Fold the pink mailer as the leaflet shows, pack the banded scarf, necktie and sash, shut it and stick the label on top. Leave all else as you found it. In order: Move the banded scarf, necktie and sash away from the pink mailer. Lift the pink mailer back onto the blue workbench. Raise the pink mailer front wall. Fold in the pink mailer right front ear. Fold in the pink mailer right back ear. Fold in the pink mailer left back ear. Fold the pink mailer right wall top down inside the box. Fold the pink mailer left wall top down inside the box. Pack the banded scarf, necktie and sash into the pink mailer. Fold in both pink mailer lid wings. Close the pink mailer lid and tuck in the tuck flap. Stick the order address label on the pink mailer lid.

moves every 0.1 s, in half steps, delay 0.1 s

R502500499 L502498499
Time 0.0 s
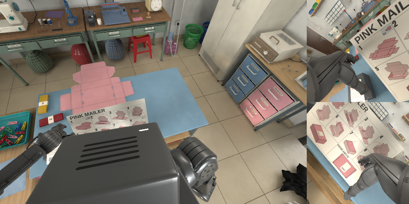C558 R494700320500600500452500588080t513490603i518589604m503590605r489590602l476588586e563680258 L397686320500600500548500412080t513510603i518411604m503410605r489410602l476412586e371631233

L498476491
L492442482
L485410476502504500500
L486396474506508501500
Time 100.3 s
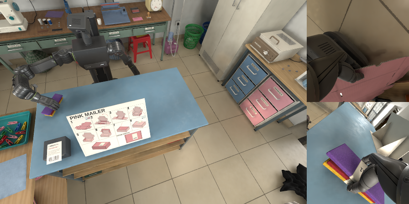C558 R338729389500600501599500487051t513504604i518568606m504568605r490568602l477570592e276708448 L465882537493546412558430459000t513470605i518458605m503458606r489458603l476457592e449776567

Lt506463476i498522488m501511493r502508496
Lt506463477m502511494l502502499
Li498523487r501506497
Ll501502499
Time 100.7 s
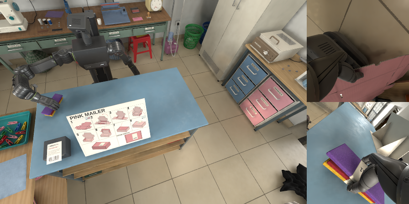C558 R338729389500600501599500487051t513504604i518568606m504568605r490568602l477570592e276708448 L465882537493546412558430459000t513468604i517459605m503459605r490459603l476460592e449776567

Ll500501500
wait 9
B499501500
B498502500
B497504500
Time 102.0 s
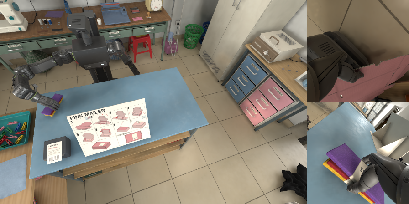C558 R338729389500600501599500487051t513504604i518568606m504568605r490568602l477570592e276708448 L465882537493546412558430458000t513468604i517459605m503459605r489460603l476460592e449776567

B496505500
B496506500
B495507500
Lt504464477r501506497l501502499 B494508500
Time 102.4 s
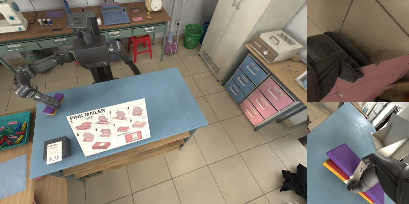C558 R339729392500600500599500487051t513504604i518568606m504568605r490568602l477570592e278708450 L467882539493546412558430459000t513468604i517459605m503459605r489460602l476460592e451776569

B494508500
B494508500
B494509500
Lr502507497l500501500 B494509499
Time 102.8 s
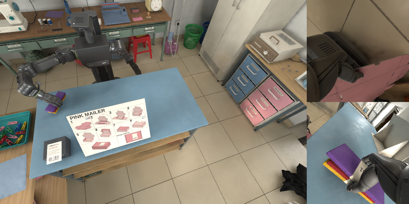C558 R342729395500600501599500487051t513504604i518568606m504568605r490568602l477570592e281708454 L469882543493546412558430458000t513468604i517459605m503459605r489460602l477461591e454776573

B494508499
B494508500
B494507500
B495506500
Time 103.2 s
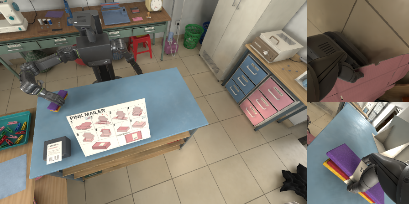C558 R344729399500600501599500486051t513504604i518568606m504568605r490568602l477570592e283708457 L472882547493546412558430458000t513468604i517459605m503459605r489461603l477461592e456776577

B496505500
B497504500
B498503500
Lt503464478r502508496l499501499
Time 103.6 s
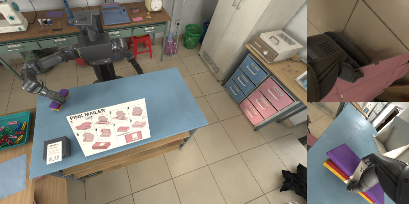C558 R346729401500600500599500486051t513504604i518568606m504568605r490568602l477570592e284708459 L473882548493546412558430458000t513468604i517459605m503459605r489461603l477461592e458776578

hold
B499501500
Ll501501500 B498503500
B497504500
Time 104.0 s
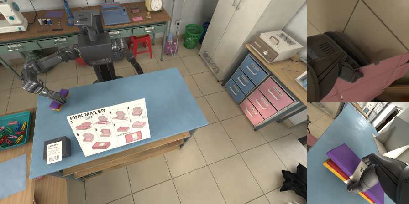C558 R346729401500600501599500486051t513504604i518568606m504568605r490568602l477570592e285708460 L474882549493546412558430458000t513468604i517459605m503460605r488461603l477461591e458776579

B497505500
B496506500
B495507500
Lr504508495 B494507500
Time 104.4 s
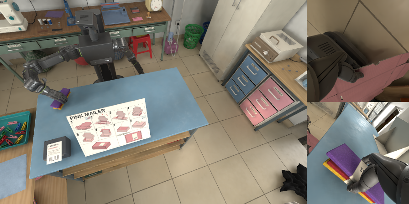C558 R348729403500600501599500486051t513504604i518568606m504568605r490568602l477570592e286708461 L475882551493546412558430458000t513468604i517459605m503460605r488461603l477461591e459776580

B494508500
B494508499
Lm501509495r501507496l499500500 B494509499
B493509500
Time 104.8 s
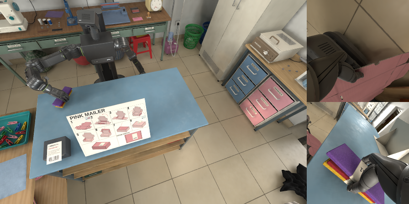C558 R350729407500600501599500486051t513504604i518568606m504568605r490568602l477570592e288708465 L478882554492546412558430458000t513468604i517459605m503460605r490461602l477461591e462776584

B493508500
Lm499508495r503508495l501501500 B494508500
B495507500
B496506500
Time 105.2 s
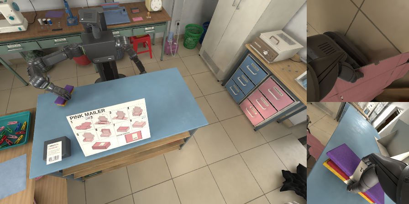C558 R352729410500600500599500486051t513504604i518568606m504568605r490568602l477570592e291708468 L480882558492546412558430458000t513468604i517459605m507460605r489461602l477461592e464776587

B496505500
B497505500
B498503500
hold
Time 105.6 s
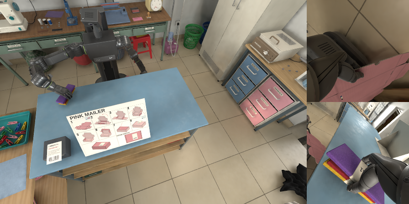C558 R354728412500600500599500486051t513504604i518568606m504568605r490568602l477570592e292708471 L482882560492546412558430458000t513468604i518459605m507459605r489461602l478462592e466776590

B499501500
hold
B498502500
B497503500
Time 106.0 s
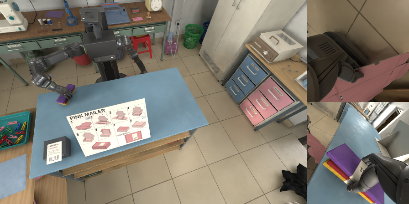C558 R354729413500600501599500486051t513504604i518568606m504568605r490568602l477570592e293708471 L482882560492546412558430458000t513468604i518459605m507459605r489461602l478462592e467776590

B496505500
Lm498509495r503509495 B496506500
B495507500
B495508500
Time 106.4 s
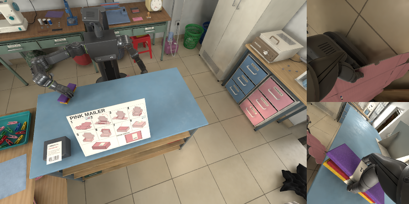C558 R356729415500600501599500486051t513504604i518568606m504568605r490568602l477570592e294708473 L484882562492546412558430458000t513468604i517459605m503459605r489461602l478462592e468776592

Lm502507496 B494508500
B494508499
B494508499
B494509500
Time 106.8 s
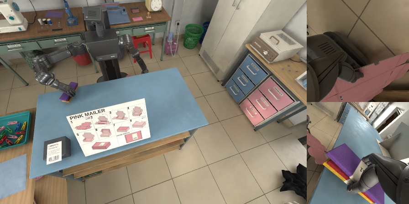C558 R358729418500600500599500486051t513504604i518568606m504568605r490568602l477570592e297708476 L486882566492546412558430458000t513468604i517459605m504459605r488461602l477462592e470776595

B493509500
B494508500
Lm500508495r504510494 B495507500
B495506500
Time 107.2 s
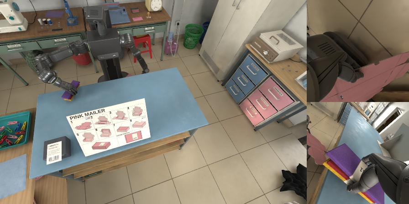C558 R361728422500600500599500486051t513504604i518568606m504568605r490568602l477570592e299708480 L489882569492546412558430458000t513468604i517459605m504459605r488461602l477462592e473776599

B495506500
B496505500
B498504500
Lt502464478m498509495r504511493
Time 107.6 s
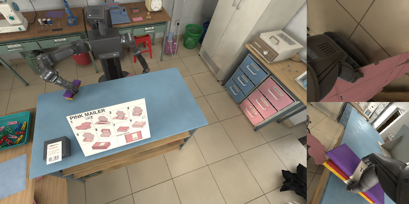C558 R362728424500600500599500486051t513504604i518568606m504568605r490568602l477570592e301708483 L490882571492546412558430458000t513469604i517459605m506460605r488462602l478462592e475776601

B499501500
Rm501496499r499497500
Li497522488r501507496 B499502500
Lr500506496 B498503500
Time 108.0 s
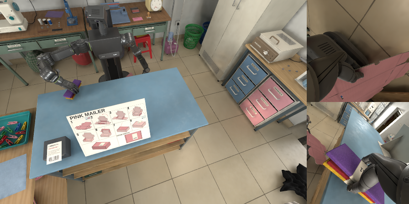C558 R363729425500600500599500486051t513504604i518568606m504568605r489568602l477570592e301708483 L491882572492546412558430458000t513469604i518459605m506460605r491461602l478462592e475776602

B497504500
Lm498510495r502508495 B496505500
Lr503510494l501500499 B495507500
Lm499509495r502508495 B494507500
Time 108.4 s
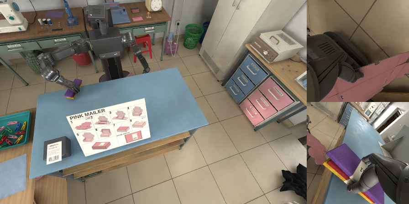C558 R364729426500600501599500486051t513504604i518568606m504568605r489568603l477570592e303708485 L492882574492546412558430458000t513469604i518459605m504460605r491461602l478462592e476776603

Lm501507496r500505497 B494508499
Lt503464478m501505497r500505496 B494508499
Lm501506497r499503497 B494509500
Lm500508495r501506496 B494509500
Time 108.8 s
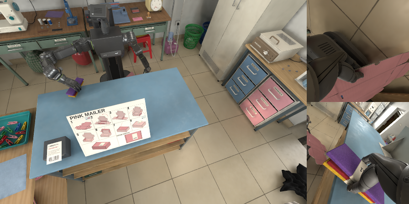C558 R366729430500600501599500486051t513504604i518568606m504568605r489568603l477570592e305708488 L494882577492546412558430458000t513468604i518459605m503459605r490460601l478461591e479776606

Lm501507496 B494508500
B494508500
Lr500504498 B494507500
B495507500
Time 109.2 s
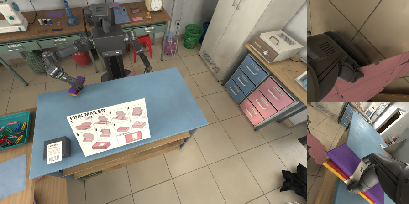C558 R369729433500600501599500486051t513504604i518568606m504568605r489568603l477570592e307708492 L497882580492546412558430458000t513469604i518459605m502460605r491460601l478461591e481776610

B496506500
B496505500
B497503500
Ll499500500 B498502500
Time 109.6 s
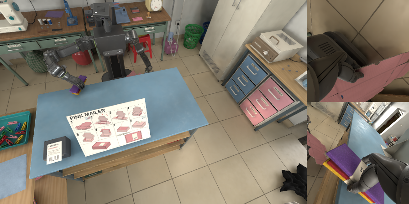C558 R371729436500600501599500486051t513504604i518568606m504568605r489568603l477570592e309708494 L499882583492546412558430458000t513469604i518459605m502459605r490460601l478461591e483776613

hold
B499502500
B498504500
B496506500
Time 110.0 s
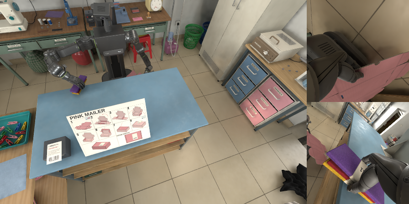C558 R371729436500600501599500486051t513504604i518568606m504568605r489568603l477570592e310708495 L499882584492546412558430458000t513468604i518459605m502459605r490460601l477461591e484776614

B495506500
B495506500
B496505500
Lm502508495l501501500
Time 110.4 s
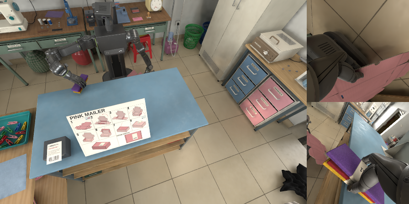C558 R373729439500600500599500486051t513504604i518568606m504568605r489568603l477570592e312708497 L501882586492546412558430458000t513468604i518459605m502459605r490460601l477461591e486776616

hold
hold
hold
hold
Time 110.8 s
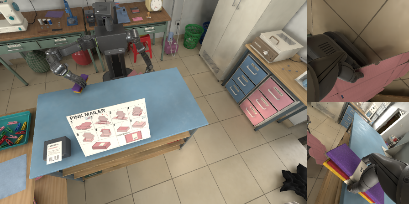C558 R373729439500600501599500486051t513504604i518568606m504568605r489568603l477570592e312708498 L501882586492546412558430458000t513469604i518459605m503459605r490460601l478461591e486776616

hold
R500494502 L500498500
R500490502t499518498m500496499r501497500e500492500 L500492500e500492500
R501482502e500484500 L500484500e500484500
R501472502e500474500 L500474500e500474498
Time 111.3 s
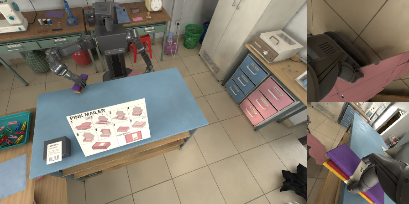C558 R373727439500600501599500486051t513504604i518568606m504568605r490568603l477570592e312707498 L501881586492546412558430458000t513468604i518459605m503459605r490460601l478461591e486775617

R501464502e500466500 L500466500e500466498
R500456502e500458500 L500458500e500458498
R500450502e500452500 L500452502e500452500
R500444502e500446500 L500444502m501509495r500503498l501501499e498446508
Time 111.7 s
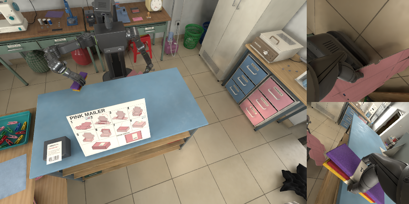C558 R373721439500600501599500486051t512504604i518568606m504568605r490568603l477570592e312701498 L501874586492546412558430458000t513469604i518459605m503459605r490460601l478461591e486769617

R500436502e500438500 L500436500e496440516
R501438502t501518499e500440500 L500438500e497442512
R501440502e500442500 L500442500e498444508
R501446502e500448500 L500448500e500448502
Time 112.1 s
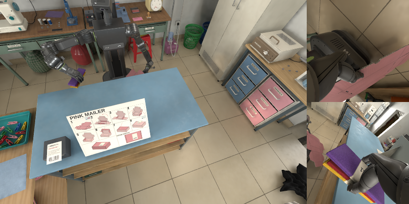C558 R373712439500600501599500486051t513504604i518568606m504568605r490568603l477570592e312693498 L501865586492547412558430458000t513469604i518460605m507459606r490459601l478461591e485761619

R500448502e500452500 L500452500i497521488m497510494r501504498e500452498
R500450502e500452500 L500450502e500452498
R500448502e500450500 L500448502e500450498
R500446502e500446500 L500446500e500448500
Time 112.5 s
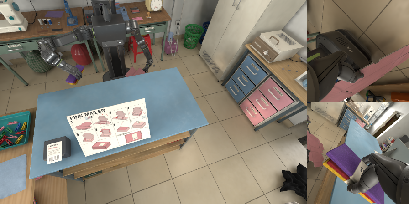C558 R373703439500600501599500486051t513504604i518568606m504568605r490568603l477570592e312684498 L501856586492547412558430458000t513469604i518460605m506459606r490459601l478461591e485752619

R501446502e500448500 L500448500e500450498
R501448502e500450500 L502450500e501452496
R501450502e500452500 L500452502m498511493r500503498l502500500e501452494
R500446502e500448500 L500448500e500448498
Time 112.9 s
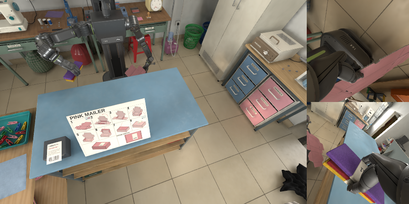C558 R373693439500600501599500486051t513504604i518568606m504568605r490568603l477570592e312673498 L501847586492547412558430458000t513469604i518460605m506459606r490459601l478461591e485741619

R500446502e500448500 L500448500e500448498
R500446502e500448500 L500448500e500448498
R501444502e500446500 L500446500t504464478l499500500e500448502
R501444502e500446500 L500446500e500448502
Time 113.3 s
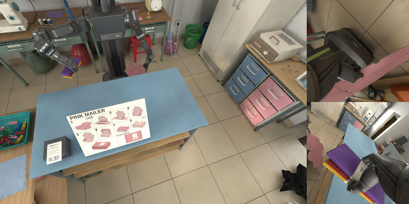C558 R373685439500600501599500486051t513504604i518568606m504568605r490568603l477570592e312666498 L501839586492547412558430458000t513469604i518460605m505459605r490459601l479461591e485735619

R501446502e500448500 L500446502e500448502
R500448502e500450500 L500448502e500450498
R500448502e500450500 L500450502498500501500e501450496
R500448502t502519499m499496499e500450500 L500450500e500450498
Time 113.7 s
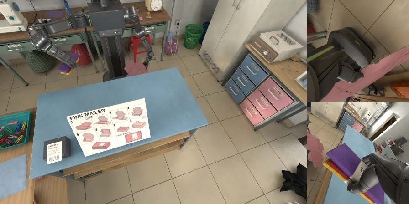C558 R373675439500600501599500486051t513504604i518568606m504568605r490568603l477570592e312655498 L501829586492547412558430458000t513469604i518460605m505459605r490459601l478460591e485723619

R501448502e500450500 L502450500e500450500
R501452502e500454500 L502452500e500452498
R501452502e500454500 L500454502e501452496
R500452502e500454500 L500454502e501452496
